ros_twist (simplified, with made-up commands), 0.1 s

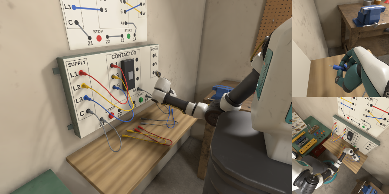R 501 -444 104, 51 -31 -81, -60 -79 -8, 1, tips 17 34 106, 19 56 108, 6 45 62, -10 43 56, -22 41 51. Base. Camera 132 446 549, 46 -79 -41, -87 -50 -2

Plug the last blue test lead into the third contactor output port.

twist: {linear: {x: 0.016, y: 0.009, z: 0.237}, angular: {x: 0.34, y: -0.28, z: 0.55}}
gripper: {position: 0.000}
thumb: {thumb_x: 0.000, thumb_y: 0.000, thumb_z: 0.000}
index: {index_x: 0.000, index_y: 0.000, index_z: 0.000}
middle: {middle_x: 0.000, middle_y: 0.000, middle_z: 0.000}
ring: {ring_x: 0.000, ring_y: 0.000, ring_z: 0.000}
little: {little_x: 0.000, little_y: 0.000, little_z: 0.000}
cmd_vel: {linear: {x: 0.000, y: 0.000}, angular: {z: 0.00}}
